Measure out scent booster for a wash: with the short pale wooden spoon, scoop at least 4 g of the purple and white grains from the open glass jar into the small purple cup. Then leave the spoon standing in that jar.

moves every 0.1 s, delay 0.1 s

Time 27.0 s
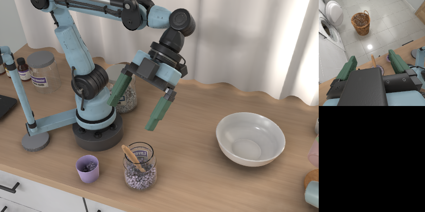C541 R484617375450570449421487560094

R501489500
hold
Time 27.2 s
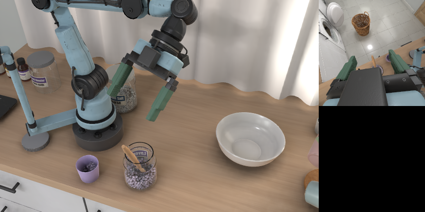C541 R485612375450570449421487560094

hold
hold
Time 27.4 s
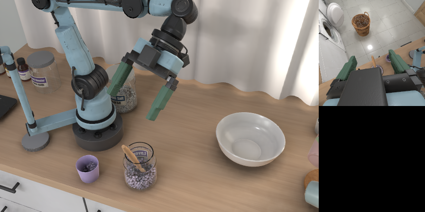C541 R485612375450569449421487560094

hold
hold
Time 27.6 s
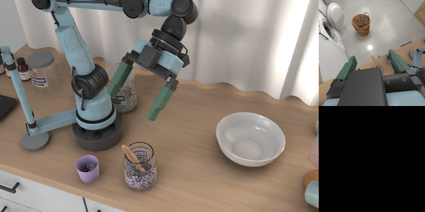C541 R485612375450569449421487560094

hold
hold
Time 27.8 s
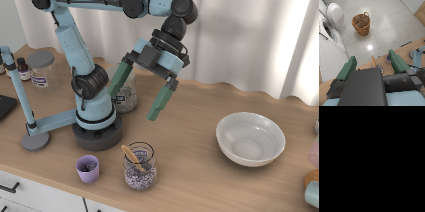C541 R485612375449569449421487560094

hold
hold
